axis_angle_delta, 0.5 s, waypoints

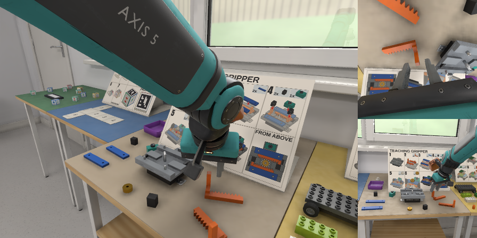R 500 -161 67, 44 0 -90, 2 100 1, 36. Camera 78 -177 351, 92 19 -35, 20 -98 -1

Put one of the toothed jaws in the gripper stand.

position: 0.7 0.0 -2.3; rotation: 0.91 0.41 0.05 0.1
